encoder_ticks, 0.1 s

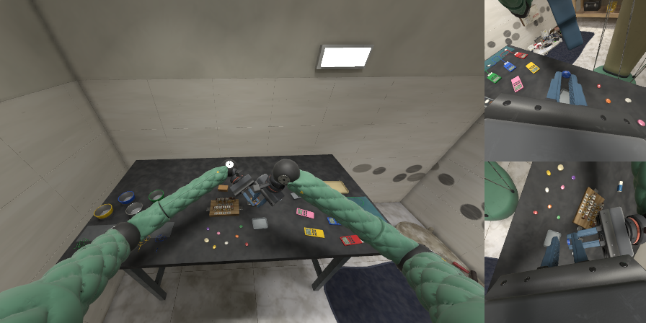R joints 36 38 -46 130 -119 91 -64, 583 -61 221, 13 41 -90, 70 61 37, 24. L joints 43 25 -55 93 -66 92 -105, 624 -55 165, -70 -60 -40, -47 80 -38, 16. Torso joints 779. Camera 151 -1 771, 79 1 -61, 1 -100 0
2460,2483,1523,3532,694,3088,1316,24,2534,2327,1421,3108,1299,3098,854,16,779

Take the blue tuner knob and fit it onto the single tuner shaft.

2460,2483,1523,3533,694,3088,1317,24,2531,2320,1426,3099,1312,3099,847,11,779
